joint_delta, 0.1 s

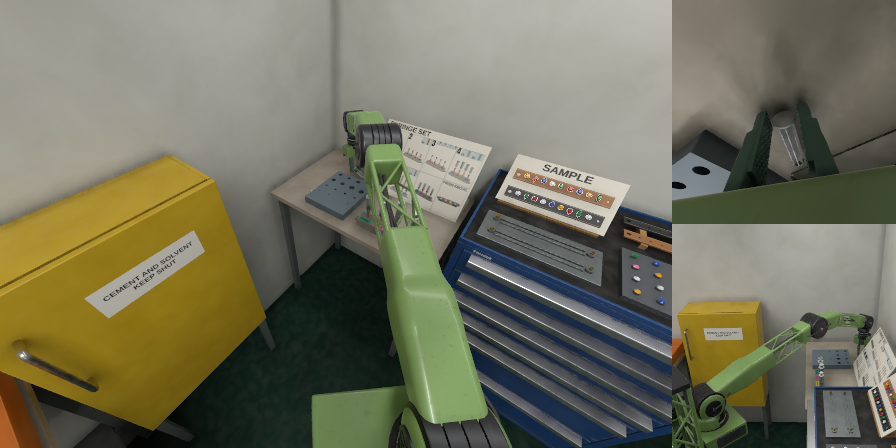R joints 0 73 38 -3 76 156, 1152 -11 4, -11 -6 -99, 42 -91 0, 29. Torso joints 616. Base. Head -5 44. Camera 22 187 741, 72 -6 -69, -9 -100 0

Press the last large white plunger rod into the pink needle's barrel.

R500500501500498500500 B500500500
